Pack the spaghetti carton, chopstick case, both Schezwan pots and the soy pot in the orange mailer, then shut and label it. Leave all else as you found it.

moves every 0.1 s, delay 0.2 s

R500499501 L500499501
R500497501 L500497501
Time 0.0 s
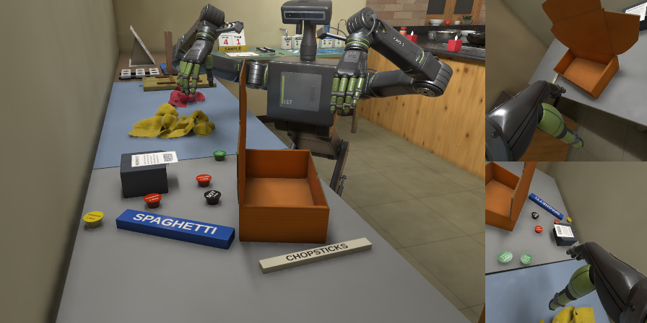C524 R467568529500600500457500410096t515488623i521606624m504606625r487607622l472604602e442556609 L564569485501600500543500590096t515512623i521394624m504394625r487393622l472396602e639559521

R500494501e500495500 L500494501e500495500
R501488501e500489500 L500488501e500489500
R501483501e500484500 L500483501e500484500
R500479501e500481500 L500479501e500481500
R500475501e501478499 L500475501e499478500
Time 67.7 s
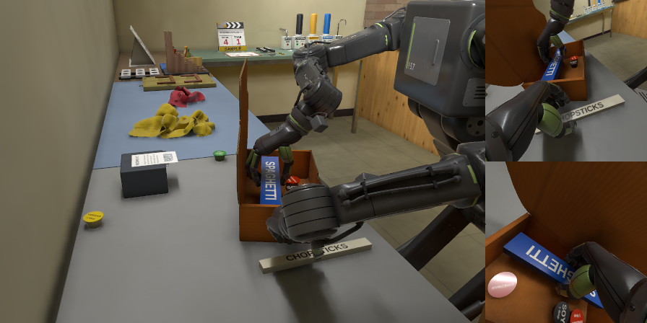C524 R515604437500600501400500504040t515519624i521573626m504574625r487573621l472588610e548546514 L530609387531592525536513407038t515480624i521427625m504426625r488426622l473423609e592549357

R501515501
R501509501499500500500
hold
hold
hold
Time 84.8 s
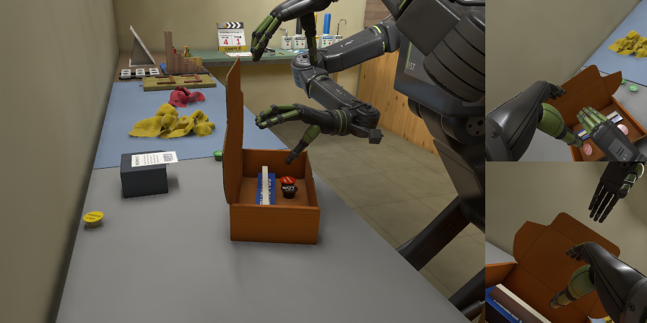C524 R517578436420556479446417486096t515489623i521604625m504605625r487605622l472603603e548554522 L518528439493599507599508490096t515511623i521397625m504396626r487396622l472397603e568518372

L482507505496498496500
R501498501 L490505503
hold
hold
hold
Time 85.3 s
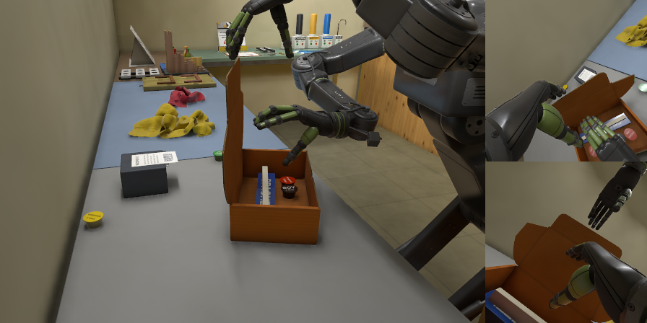C524 R517578436420556478446417486096t515489623i521604625m504605625r487605622l472602603e548554522 L508530441500600500600500494096t515511624i521397625m504396626r487396622l472397603e562517378

R493499502500501500500 L498503502
R485498502 L495508502500501500500
R482498502500502500500 L496513502500502500500
R483498502 L499515502
R491498501 L506512502500501500500
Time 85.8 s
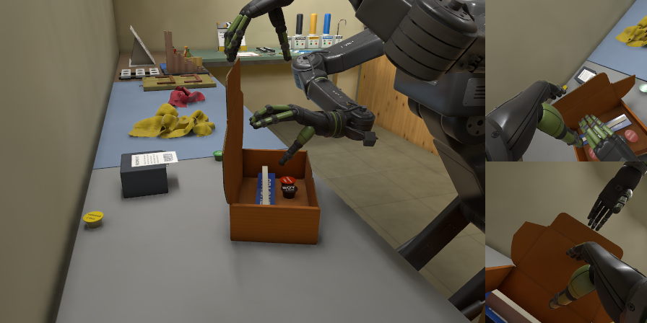C524 R514578436420556479446417487096t515489623i521604625m504605625r487605622l472602603e548554523 L507532441500600500600500494096t515511624i521397625m504396626r487396622l472397603e562518378

L513507501
L519504500
R501499501 L521503499i501499500e507500491
Rr500502500 L522505499
L521508500
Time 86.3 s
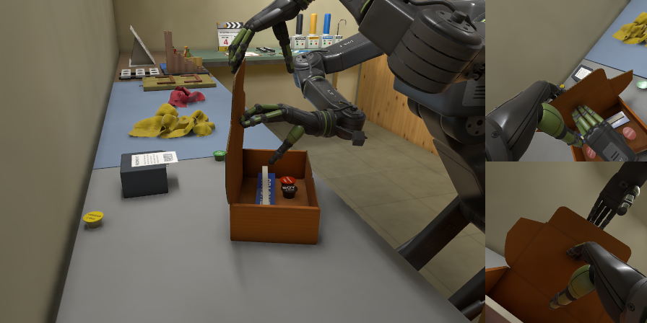C524 R509577436419556480446417487096t515489623i521604625m504605625r487603622l472602603e548553523 L510537441499600500600501492096t515511624i520395625m504396626r487396622l472397603e564521376

R498501502r500504499 L520512500i500503501m500502500
R497503502 L519516500
R497505501r499505499 L517519500i500505501m500504500r500502500
R497507501 L514522500i500505502m500505501
R498509501 L511523500
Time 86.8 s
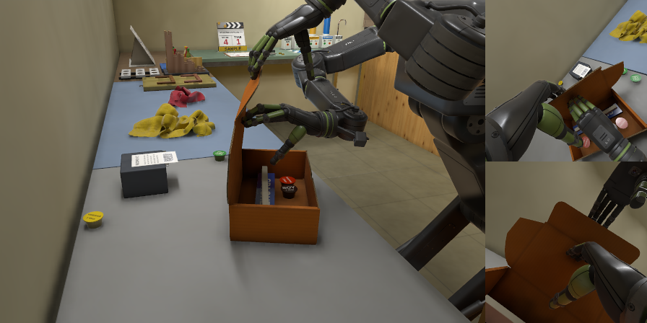C524 R510578436419555480447416488096t515489623i521604625m504605625r488604621l472602603e549554523 L522542441498600500600502492096t515511623i521393624m504393625r487395622l472397603e569524370

R498511501 L508523501i500504502
R501512501e505513502 L505522501m499505501r500499500
R504512502r499499501e506516502 L502521501
R510510504r499498501 L499520502i500499499
R517507506 L497518501i500496499m500503501
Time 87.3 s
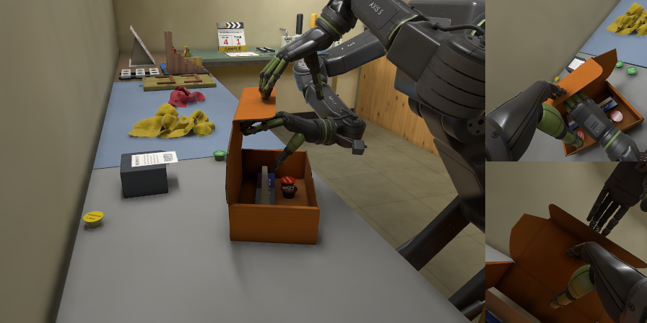C524 R510583436419555481447416487096t515489623i521604625m504605625r488608621l472602603e550557523 L525552440498600500600502492096t515511623i521399626m504395625r487396622l472397603e571529368

R524504510r500498500 L496516501m500500501e502505498
R527502516e505512512 L495515501m500499501
R527498522e509518520 L495514501i500497499m500498501
R525497527e513523526 L494511502m500498500
R520497526e514521526 L496507502m500498499
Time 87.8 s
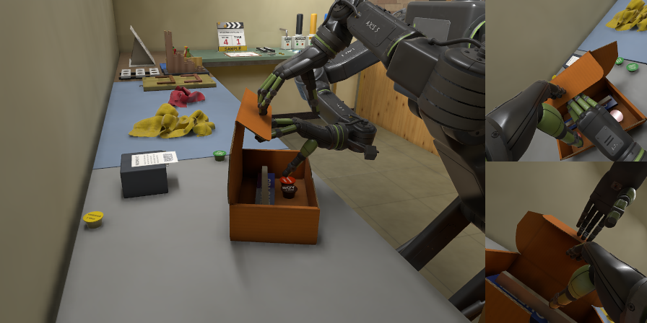C524 R519586440419556480446417487096t515489623i521604625m504604625r487605622l472603603e552564526 L524560440498600500600502492096t515511623i521396625m504399626r487395622l472397603e572532367

R515497522e512516522 L497505501
R509497513e507509513
Lm500499500
hold
hold
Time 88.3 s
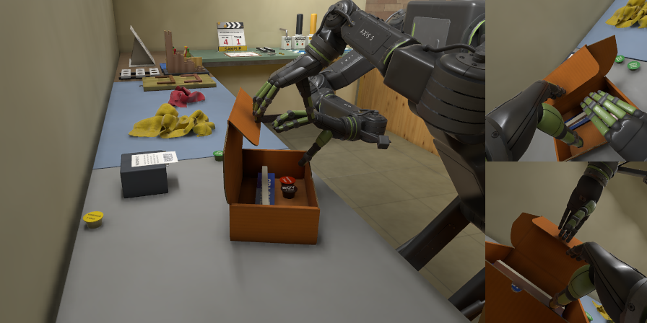C524 R529585452419556481446417487096t515489623i521604625m504605625r487605621l472603603e558573538 L522564441499600500600501492096t515511623i521396625m504396625r487395622l472397603e572534368

R502495508499502500500t500509501i500494501m500493501r501494500l500495502e505506505 L504493501t500491501i500504500m500506500r500506500l500504502
R505490516498504500500t500515501i500486500m500487500r501488500l500490505e512513511 L509484500t500485501i500511500m500512500r500512500l500509504
R509483527497508500500r500488500l500490505e520521516 L511471500m500512500r500512500l500508504
R510477536496511500500t500510500i500490500m500489500r500488500e526525518 L510461501t500490500i500507499m500512500r500512500l500506503
R508474542496512500500t500503500i500499500m500498500l500496501e530525519 L505461501t500496500i500507499m500505500r500505500l500507503
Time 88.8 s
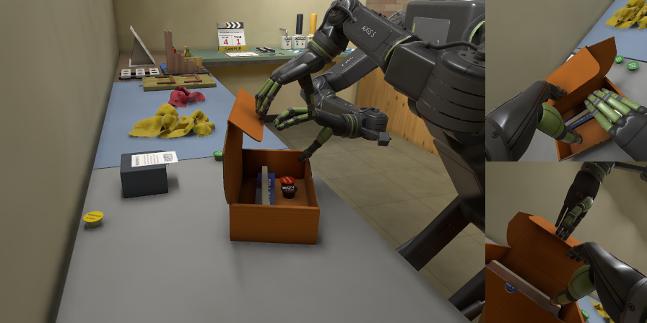C524 R529583455419556482445417490085t515498625i521596626m504598626r488599622l473596607e561576541 L523561440499600500600501492085t515502625i521402627m504402625r487401622l472401605e572532367

R502472543495513500500t500509500i500496500m500496500l500497501e530523516 L497466500t500497500i500505500m500504500r500505500l500503501
R489472538495512499500t500502500i500499500m499500500e526519510 L487475493501501501500i500505500m500502500l500504501
R476474532495510498500t500507500i500497500m500498500e519513506 L480482484502501504500t500495500i500500501
R466477528496507497500t500498500i500499500m500497500e504501508 L472487474503501506500t500501500i500501500m500501500
R460481526496504496500m500497500e491489514 L467488468505502508500t500496500i500503500m500501500
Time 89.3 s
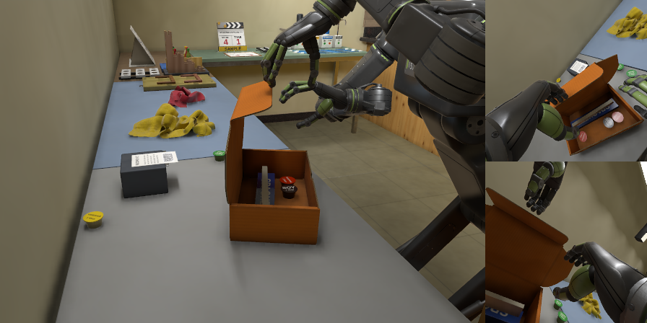C524 R530570477417556496444418509063t515510625i521587625m504589625r488587622l472589609e576588549 L523543439499600501600501491065t515493625i521413625m504413625r488413622l473412609e570524368

R458485529496501494500 L465491465505502509500t500501500i500501500l500500499
R460488534496498493500 L464493465505502509500
R461492535496496491500 L465497465506501509500i500499500l500500499
R461495532496495490500e493478532 L467500464506501510500
R462498519495493489500e490479522 L467505462505500510500l499497499
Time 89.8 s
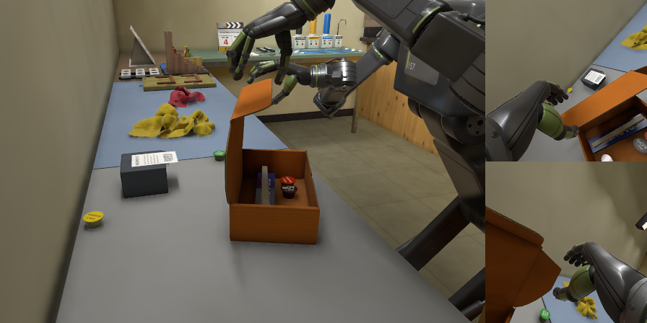C524 R509561493423564496436425518062t515508625i521586625m504586625r488587622l472588609e574583559 L504538422486599509598515489061t515491625i521414626m504415625r488413622l474418611e579527361

R465502505494492488500e488483509 L467509462505499510500l499495499
R473504495494494490500e489489499 L468512463505499510500
R482503492496495493500 L470516463505499510500
R492501494498497496500 L474521463505498510500l499496499
R498500499 L480525465506498511500l499496499
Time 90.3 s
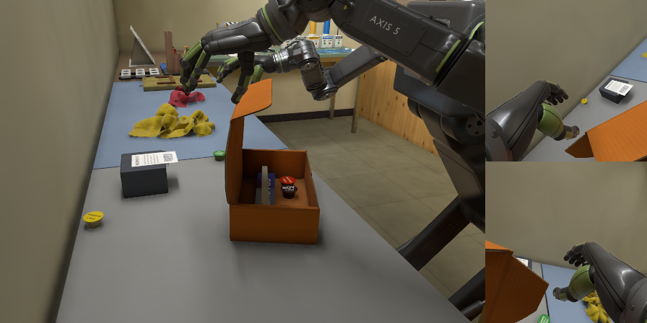C524 R489563499440578480420443516062t515508625i521586625m504586625r488587622l472588609e568573567 L483543400468593520593534491062t515492625i521414626m504415625r488413622l473415610e586534356

L491530472507498512500l499496499
L501534479507498511500
L506528487505498508500
L507519493504499506500
L504509499
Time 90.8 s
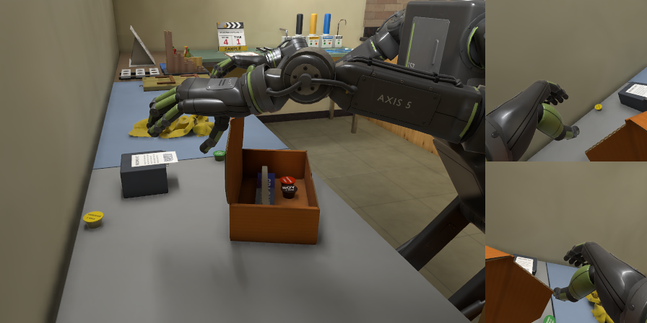C524 R488563498443579478418445515062t515508625i521586625m504586625r488587622l472588609e568573567 L476557385452583528586551498062t515492625i521414626m504415625r488413622l472410609e593542354

L502502501
R501499501
hold
hold
hold
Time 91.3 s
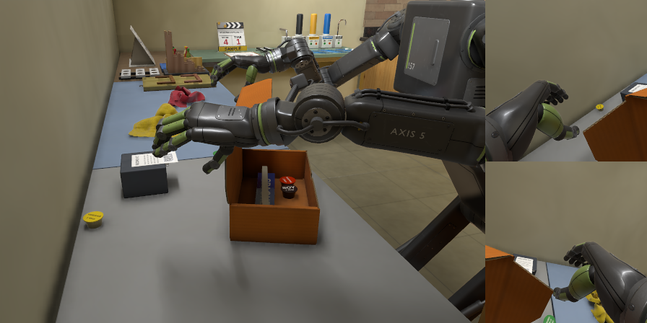C524 R488563498443579479418445515062t515508625i521586625m504586625r488587622l472588609e568573567 L477563383447579531583555501062t515492625i521414626m504415625r488413622l472410609e597544353

R502499497 L507500506500499500500
R504500494 L514501510
R510500493 L519501510
R517499492 L521499509
R521499491 L523499508
R522499490499499500500 L523499509
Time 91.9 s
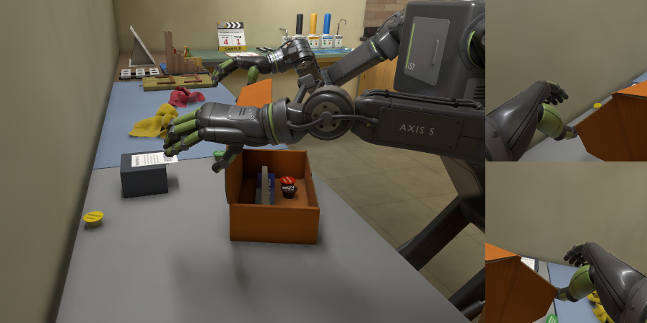C524 R489563496443579479418444515062t515508625i521586625m504586625r488587622l472588609e567574565 L482563385447579530583555502062t515492625i521414626m504415625r488413622l472410609e601544351

R521500487499498499500t505499500 L521499512501501499500t504501500
R519500485498498498500t508499500 L519499515502503498500t507502500
R515500483496495495500t510499500 L516500518504506495500t509502500
R510501483494492492500t509499500 L512502518505508491500t510501500
R506502483492489490500t507500500e496496500 L507502518506511488500t508500500
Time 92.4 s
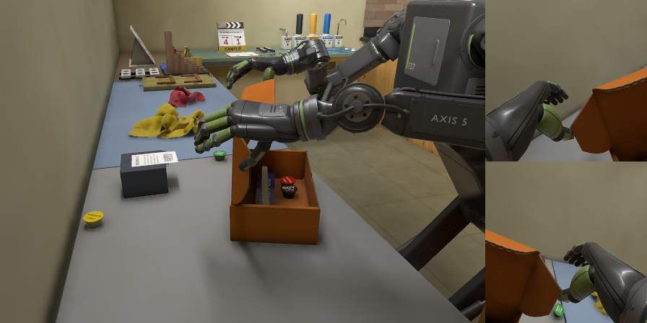C524 R500563490444579476417446513063t510508624i521586625m504586625r488587622l472588609e569577562 L493563389448580531584555500063t509492624i521414626m504415625r488413622l472410609e610541348

R503503484492486489500 L504502518506513487500t507499501
R500502486492485488500 L502502518506514488500
R499502485493486488500t503501501 L501501518506515488500t504499501
R498502483493487488500 L501501520505514488500t503498500e473508511
R498502482493487489500 L501501520505513489500t502498500e475505511
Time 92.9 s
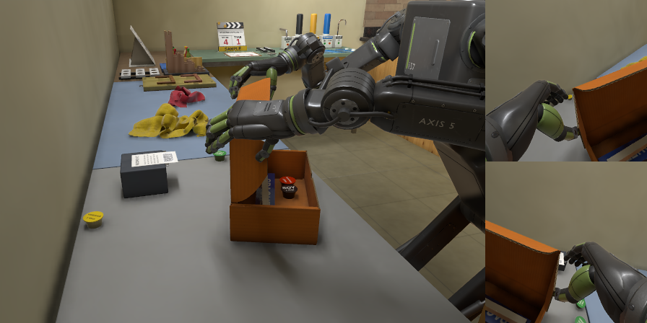C524 R503565480467583456407463499063t516507624i521586625m504586625r488587622l472588609e567575562 L497565399474584548592537486064t517494624i521414626m504415625r488413622l472410609e604541349

R502502485495489494500 L504503518504511493500
R507503489496491500500t502500500 L507503513504509499500t501499500
R515506494495494508500 L515505506505506507500
R521507499493497514500t502500500 L521506500507503513500
R524509500494498516500t501500500 L524509499508502515500t501499500
